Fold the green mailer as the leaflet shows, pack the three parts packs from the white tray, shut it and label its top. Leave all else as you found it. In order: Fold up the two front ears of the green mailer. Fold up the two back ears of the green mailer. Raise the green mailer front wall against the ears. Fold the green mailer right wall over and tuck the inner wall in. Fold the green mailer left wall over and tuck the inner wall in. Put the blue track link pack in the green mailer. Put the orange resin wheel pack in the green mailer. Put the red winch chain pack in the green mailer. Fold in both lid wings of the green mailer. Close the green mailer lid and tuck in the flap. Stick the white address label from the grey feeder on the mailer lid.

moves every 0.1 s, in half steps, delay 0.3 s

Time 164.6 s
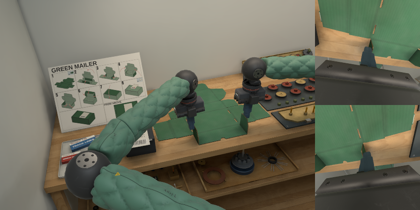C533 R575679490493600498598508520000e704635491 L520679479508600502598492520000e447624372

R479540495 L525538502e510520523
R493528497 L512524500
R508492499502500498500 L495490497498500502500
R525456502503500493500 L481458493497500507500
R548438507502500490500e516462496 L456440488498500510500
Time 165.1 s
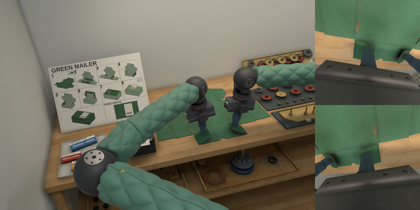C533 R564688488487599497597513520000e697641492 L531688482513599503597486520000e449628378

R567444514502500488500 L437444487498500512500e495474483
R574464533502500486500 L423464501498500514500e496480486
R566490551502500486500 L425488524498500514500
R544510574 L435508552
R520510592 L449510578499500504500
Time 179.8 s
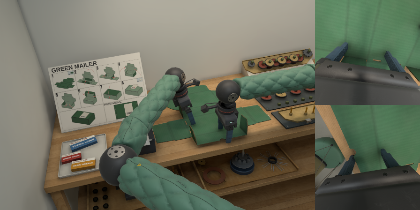C533 R551691480499600507482493598078e676640493 L520691516526596505517500402109e459642396

R491456548496502501500
R490462556496502501500
R490478554496500499500
R493490546496500499500
R496518527494502499500
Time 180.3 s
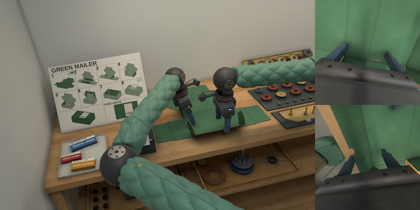C533 R550681486500600503481497598078e675635493 L520691516526596505517500402109e459642396

R501542508492502499500e496532503
R502552502e496532501
R502548500e496526501
R502542500
R500526502
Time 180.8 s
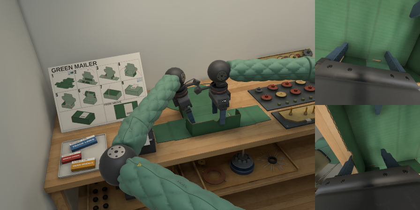C533 R548682495501600496482504598076e673638493 L520691516526596505517500402109e459641396

R502526500
R502524500 L501528496
R502526500 L502510502500500500500
L501492510498498502497e515494520
L496476527498498514500e529470534
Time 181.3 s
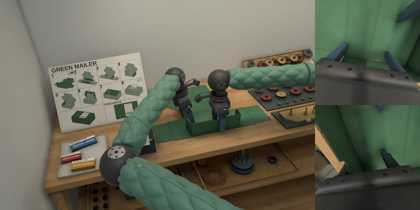C533 R548691495500600497482503598076e674642493 L520691516526596505517500402109e459642396

L489464536496500527494
L469466521489502534500
L450470502487500532500
R502524498 L460484492491500520500
hold
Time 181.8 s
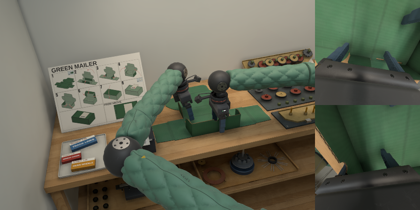C533 R548691495500600500482500598075e674641493 L518687521517599503519500402104e464636401

L500498498498500502500
hold
L502498500
hold
hold
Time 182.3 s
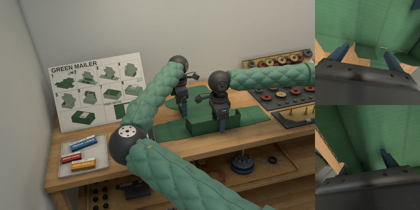C533 R548692495500600500482500598075e674641493 L511684521501600496518495402104e467631404

hold
hold
L502498498
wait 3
L502506488500498500500
L503514477
L502510475500498500500
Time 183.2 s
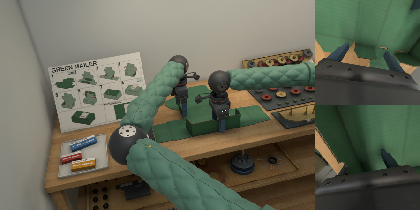C533 R548692495500600500482500598075e674641493 L511684521501600496519495402104e467630404

L505498479
L505482481e497492496
L507472477
L509464468
L510466460
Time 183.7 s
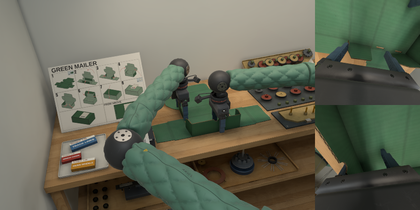C533 R548692495500600500482500598075e674641493 L511685517501600496520496402106e464632401

L511472454
L513478450
L513490452
L509500454496500499485e487500482
L508512460498500500500e490506487
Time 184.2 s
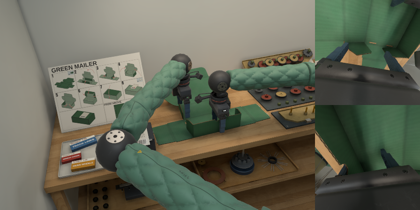C533 R548691495500600500482500598075e674641493 L513676508501600498520498402106e460627395

L507522467498500500474e490514489
L507528477496500499500
R502520500491500497508 L504532483496500499500
R502506498 L503530491
R503484495
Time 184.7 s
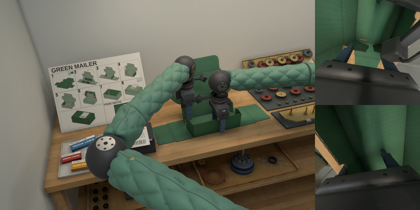C533 R548692495500600500482500598076e674641493 L515674499499600502520502402079e455625388

R503444491492500499500
R504406485
R510398484498504500500
R517412489500508500490e506460497
R531444501500518500500e522474499
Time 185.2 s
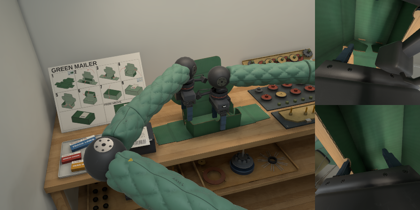C533 R548684494501600496482504598084e674640493 L515674498499600502520502402078e454626386

R545472513500530500482e534486499
R554490520500536498500
R554492522500538500491
R552492521500536500500
R554494520502538500492
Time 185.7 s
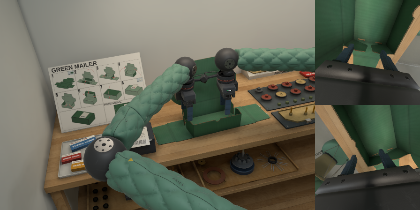C533 R556669494500600497499503600066e679630493 L515674498499600502520502402078e454626387

R554494520502536498500
R554494520500536498491
R552494521500536500500e544500495
R552494521502538500491e544494493
R554494520502538500500
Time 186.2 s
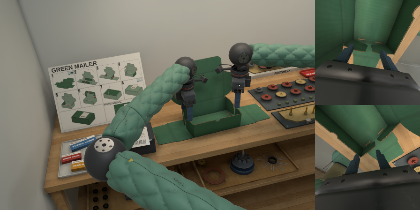C533 R570667500500600497533502594040e693629492 L515674498499600502520502402078e454626386

R552494521502536500492
R552492521502536500500
R552494521500536498491
R554494520500536498500
R552496521502538500495
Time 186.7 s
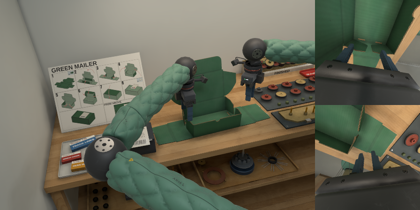C533 R584666506499600499563501578023e707628490 L515674498499600501520502402078e454626387

R549508519502538500500e539506490
R547524517500536500500e535510491
R541542516500536500500e529522494
R539556516500538498492e529528494
R536562513500538498500
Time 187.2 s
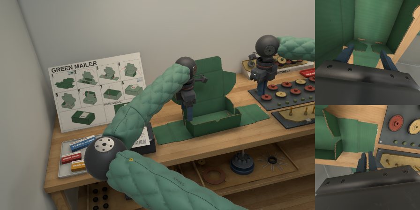C533 R598667511500600500586500551008e719628487 L515674498499600501520502402078e454626387

R534558511500534500500
R521536507500520500500
R508510501500506500500
hold
R498498498
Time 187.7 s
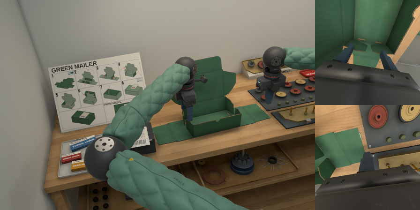C533 R608682515500600500598500521000e729634484 L515674498499600501520502402078e454625387

hold
hold
R498498498
hold
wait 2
R523502505501496494540 L503530493495500497493
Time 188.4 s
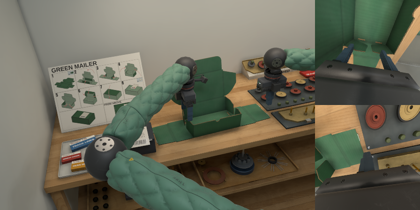C533 R608682515500600500598500520000e729635484 L515674498499600501520502402078e454625387

R544506512502494490540 L503532491493500497500
R531512507504496487540
R508518501504498487536
R496522499e475502510
R496522499501500496500
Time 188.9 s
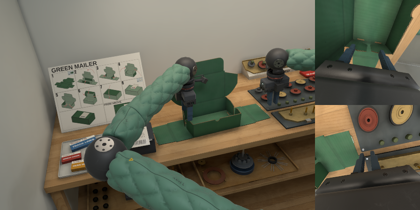C533 R614683517505600501597495523029e732635483 L515675497499600500520501402070e454626387

R497518496
R497514496
R498512498
R498510498
R498506498
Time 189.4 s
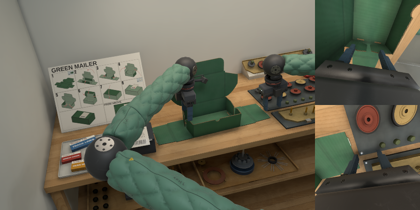C533 R613689517510599503597489523054e730636484 L515675497499600500520500402070e454625387

R496502499
R491500497
R487500496
R487498496
R490496498
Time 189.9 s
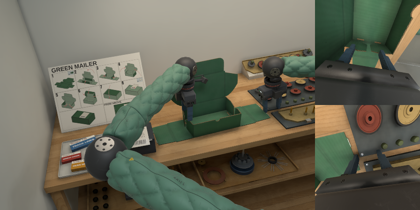C533 R613691517510599502597489523053e729637484 L515675497499600500520500402070e454625387

R490486498499500506500
R487472496498500512492
R477460493496500517500
R460454490496500517472
R445456486496502517500e475490508
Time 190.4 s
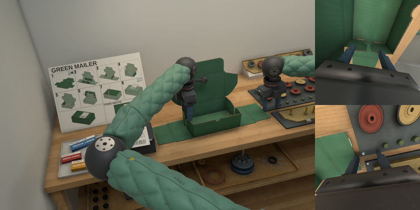C533 R612690517509600502597491523051e728637484 L515675497499600500520500402070e454625387

R435458484496502517478
R421468486497500519500
R418476492496500517500
R443492497498500512500
hold
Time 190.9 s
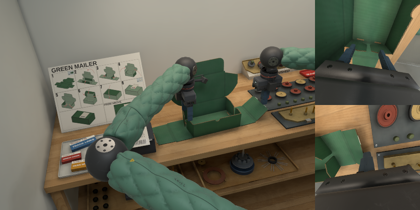C533 R600679514495600498597505523000e725635485 L515675497499600500520500402070e454626387

hold
R500498498
hold
hold
R479504495500500502500
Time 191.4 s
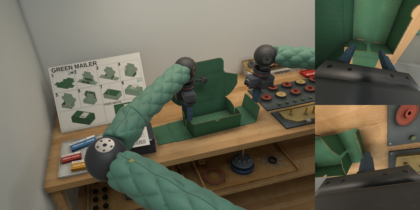C533 R591677514488599497597512523000e720636487 L515675497499600500520500402070e454626387

R463514494
R471532494501500496500
R494546499502500488500e471506508
R512550502504500483500
R521544505506500483500
R514538502502500490500
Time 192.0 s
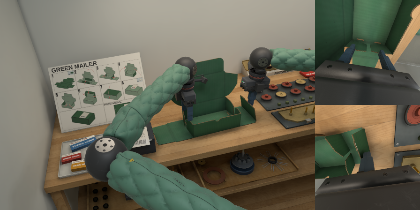C533 R586680513489599497597511523000e715637489 L515675497499600500520500402070e454626387

R504526499501500496500
R498514498
R491506497
R487502496
R485500494
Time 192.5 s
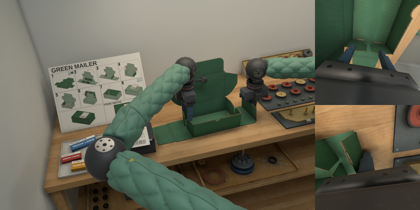C533 R589691514500600500597500524000e713638489 L515675497499600500520500402070e454626387

R487498496
R489496496
R489490496497500509500
R489482496495502519500
R487470496494502527500
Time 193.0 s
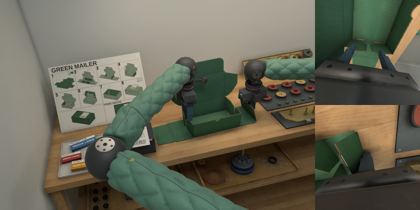C533 R588692513501600500597499524000e711638490 L515675497499600500520500402070e454626387

R481460495493500531500
R471452492493500533500e521518495
R460452490493500535500e516516496
R445458486493502535500
R437470483493502533500 L501530496
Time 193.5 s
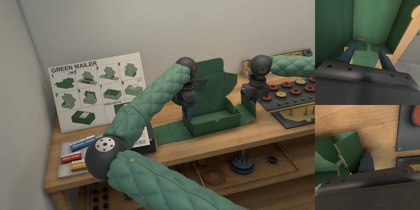C533 R587685513482598495596518523000e719642488 L515675497499600500520500402070e454625387

R435474484492500529500
R447486486496500525510
R500500498503500518500
R555514514510500513540e565522478
R585524530516500514500e590526466
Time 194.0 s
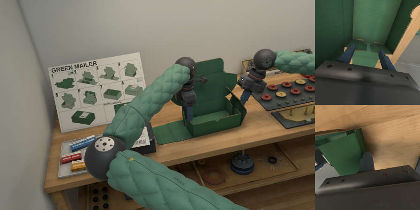C533 R572677510456589489587546521000e718647488 L515675497499600500520500402070e454626387

R583524538519500515518e589530462
R551488543519498515500e555514476
R512452541519498517500e519498491
R466460531515496520500
R439488521511496519500
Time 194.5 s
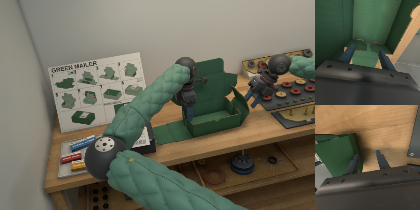C533 R586681515445583498580554526048e736652481 L515675497499600500520500402070e454626387

R430514505506498513500
R434520490
R443508486501502496500
R449494485504504485500
R453486485507506479500e431460527
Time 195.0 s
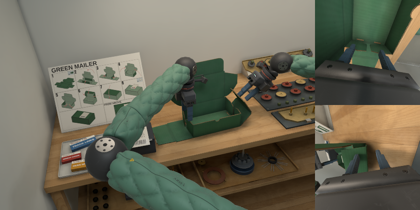C533 R578676522433574505570562535048e734655482 L515675497499600500520500402070e454626387

R457484486509508478500
R474488492506506485500
R491496497503502493500
hold
hold
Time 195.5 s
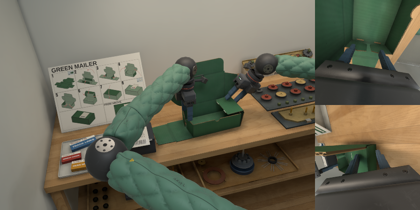C533 R565675519442580511578552535048e719648488 L515675497499600500520500402070e455626387

hold
hold
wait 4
R481498485503502493500
R466498473508504485497
R468502478513508476500
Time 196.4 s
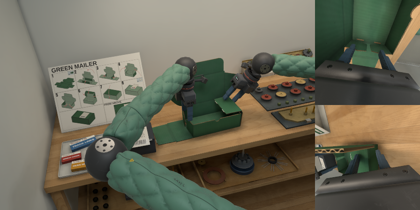C533 R564674519444582512580549535048e717647488 L515675497499600500520500402070e454626387

R484510490516510471495
R491514495518512471500
R491516495520512473493e443464509 L504530497497502496500
R493526497519512477500e451474507
R495536497519510479492e450484506
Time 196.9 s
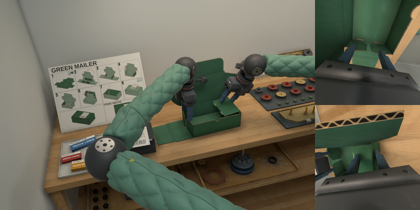C533 R560675516458588522588533533045e707640491 L515675497499600500520500402070e454626387

R498550498519510481500
R498560498518512483492
R496540501511508492500
R498526498502502500490
R504510499498500502490
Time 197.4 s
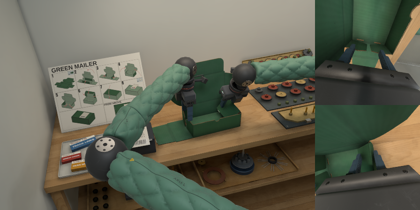C533 R561681516484588544596504527035e695631492 L515675497500600500520500402070e455626387

R506502499498500500490
R508496501500500500490
R512492500500500500490
R512492500500500500490
hold
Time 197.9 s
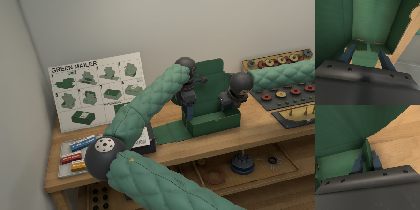C533 R562685517488587548597500524025e694632492 L515675497500600500520500402069e454626387

R508498501500500500490
R506498501500500500491
R504496499500500500493
R504496499500502498493
R502496500500500498494
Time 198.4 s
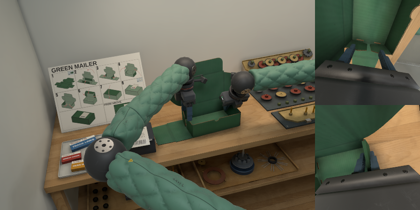C533 R563685517488587548597500524014e696632492 L515675497500600500520500402069e454626387

R502498500500500500494
R502498500500500502495
hold
hold
hold
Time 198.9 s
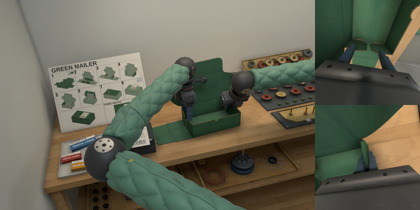C533 R564684517489587548597500524010e696632492 L515675497500600500520500402069e454626387

hold
R502494500
hold
hold
hold
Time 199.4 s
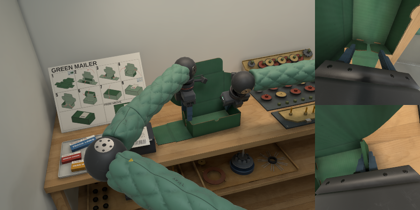C533 R564685517489587549597499524009e696632492 L515675497500600500520500402069e454626387

hold
R502508500
R504520499
R502526500e498518502
R502530500e496516503
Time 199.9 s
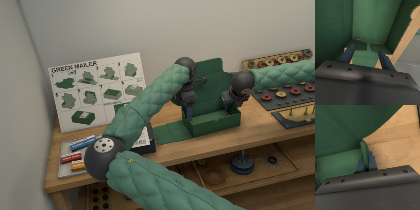C533 R564684517489587549597499524009e695631492 L515675497500600500520500402069e454626387

R502540500e496524503
R502546500e494530503
R502546500e496530503
R502544500e496526503
R502544502
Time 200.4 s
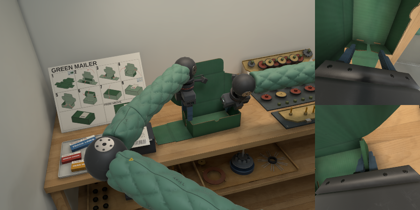C533 R564687517488586550597500524009e696633492 L515675497500600500520500402069e454626387

hold
hold
hold
hold
hold
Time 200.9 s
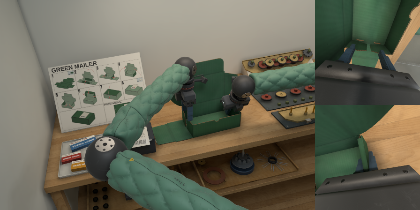C533 R564690517488588547597500524009e696634492 L515675497500600499520499402070e455626387

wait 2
R501516504 L502504498
R501500504 L497482496498498498496
R501498504 L486470486500484500500
R503496504506502501500 L474464476500470500487
R508496511506506501500 L469464468502466500500
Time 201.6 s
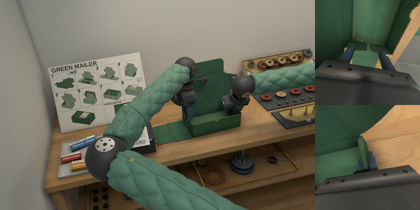C533 R564690516488588547597500524009e696634492 L515675497500600499520499402070e455626387

R514498526504512499500 L465472469502464500494e486492474
R517500534502514500500 L466480477500464500500e491492481
R518502536500514500500 L465486483500462500493e491498483
R512508523 L468492491500464502500e495502491
R505512507 L469498495500464502494e497502496
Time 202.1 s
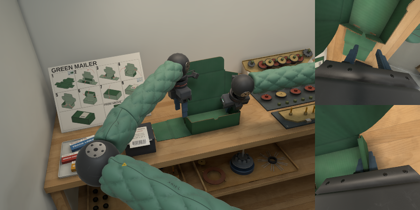C533 R565689520490587549598500520009e697634492 L508668492501600500543500410052e450623379

R502512502 L468506503500464500500
L467514511500462500493
L470520517500464500500
R502512500506500501500 L470522519500464500494
L470520519500464500500
